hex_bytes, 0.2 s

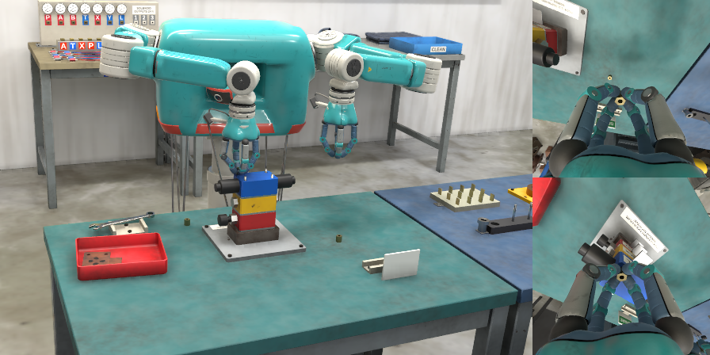R -35 527 1526, 0 100 0, 95 0 32, 9, tips 0 -11 122, 11 0 123, 0 12 122, -10 0 123. L 199 501 1606, 2 100 2, 5 -2 100, 8, tips 0 9 122, 12 0 123, 0 -12 122, -10 0 123. Base. Camera 707, 2 34 94, 100 -5 0

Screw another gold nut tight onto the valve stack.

7F97FB7F58038019A0FFF80077F8498C58068797F38B486D74E80686C800800800800800800FFF80080C80C800800800800800800800800800800800800
